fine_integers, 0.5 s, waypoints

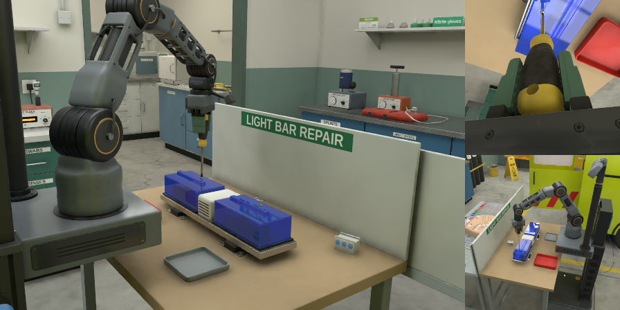R 483 223 266, 0 0 -100, -80 -59 0, 33. Base. Camera -241 -951 513, 57 79 -23, 81 -58 2
48267,22322,26644,-28017,14150,-25,3272,0,0,0

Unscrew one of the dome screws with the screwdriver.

48275,22334,26419,-31165,-3751,-33,1636,17,0,-1
